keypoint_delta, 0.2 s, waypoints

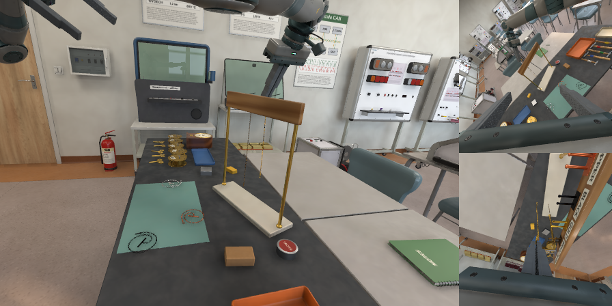R 126 49 751, -25 87 43, -86 0 -51, 3. L -372 -105 678, 81 59 5, -26 44 -86, 128. Camera 424, 2 33 94, 100 -7 0

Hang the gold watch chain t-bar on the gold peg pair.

R516505475490501494499501497 L500500500500500501500500501
